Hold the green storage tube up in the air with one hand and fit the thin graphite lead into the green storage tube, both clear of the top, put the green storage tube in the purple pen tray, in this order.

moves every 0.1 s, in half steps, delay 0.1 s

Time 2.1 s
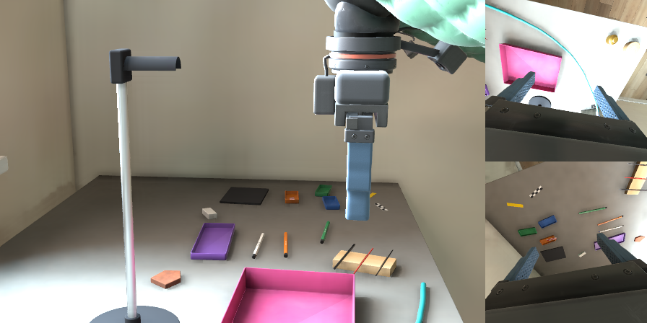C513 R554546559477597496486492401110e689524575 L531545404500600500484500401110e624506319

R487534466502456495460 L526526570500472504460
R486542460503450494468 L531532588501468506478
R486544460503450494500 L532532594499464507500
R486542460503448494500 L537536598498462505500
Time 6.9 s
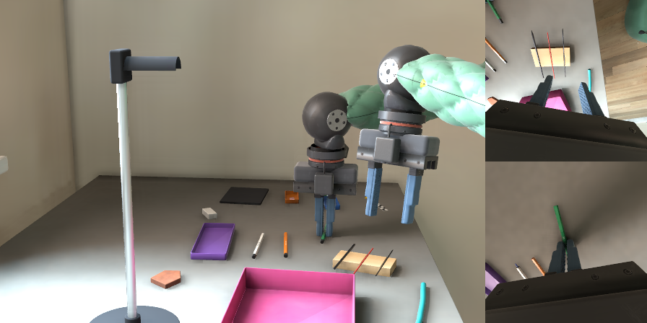C513 R539598527500600500598500478006e660519556 L557575481489599487576500435049e635534384

hold
hold
R501484497
R499466498500502500500 L502498499
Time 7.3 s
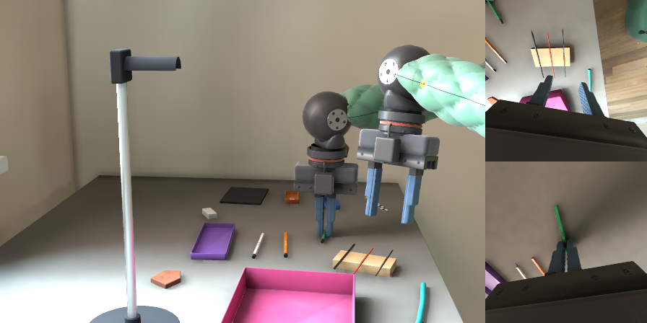C513 R539597526500600500598500478006e661519556 L557575481489599487576500435049e635534384

R496442500498512496500 L506502506500496500500
R492426498496524488500 L509506518500492500500
R485422497492538481500 L516514539498484501500
R478428496490548478500 L523524556496476502500e505494572
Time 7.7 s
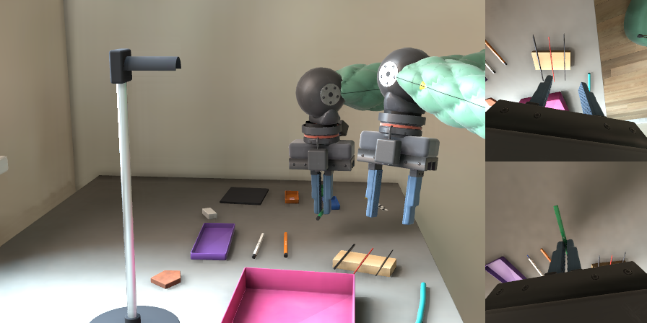C513 R537587527504600498595496469006e659516557 L558576483489599487578500438049e636534386

R472436494488552477500 L527528563496474502500e507492580
R467434493486554478500 L524524562496476502500e509490581
R462434493484554479500 L520516546497482504500e508488566
R461436491482554483500 L514508526499488503500e503488544
